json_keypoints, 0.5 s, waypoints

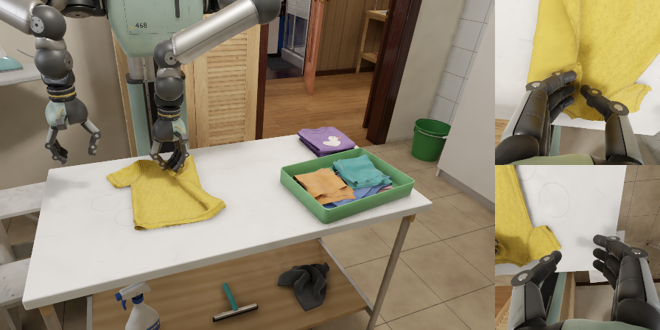R 457 -283 919, 0 1 -100, 0 -100 -1, 49, tips 0 -35 145, 23 32 147, 0 32 147, -23 32 147. L 453 -52 838, 1 -9 -100, 22 -97 9, 7, tips 0 13 145, 23 -11 147, 0 -11 147, -23 -11 147. Base. Camera 1362 -164 1374, -80 32 -51, 35 94 3
{"right": {"points": [457.3, -283.5, 1038.7, 456.7, -248.2, 918.9, 456.8, -317.5, 918.5], "thumb": [0.0, -34.6, 145.1], "index": [23.0, 32.4, 146.6], "middle": [0.0, 32.4, 146.8], "ring": [-23.0, 32.4, 146.8]}, "left": {"points": [451.6, -42.0, 957.8, 456.1, -65.3, 839.5, 450.2, -39.6, 837.1], "thumb": [0.0, 13.0, 145.2], "index": [23.0, -10.8, 146.8], "middle": [0.0, -11.2, 146.6], "ring": [-23.0, -11.1, 146.6]}, "base": [0.0, 0.0, 0.000]}

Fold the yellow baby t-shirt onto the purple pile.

{"right": {"points": [457.3, -283.3, 1038.7, 456.8, -248.3, 918.8, 456.8, -317.2, 918.5], "thumb": [0.0, -35.1, 145.1], "index": [23.0, 32.1, 146.6], "middle": [0.0, 32.1, 146.8], "ring": [-23.0, 32.1, 146.8]}, "left": {"points": [452.9, -46.0, 957.0, 459.4, -78.1, 840.2, 451.5, -43.5, 835.7], "thumb": [0.0, 18.7, 145.2], "index": [23.0, -16.9, 146.8], "middle": [0.0, -17.0, 146.7], "ring": [-23.0, -17.1, 146.6]}, "base": [0.0, 0.1, 0.000]}
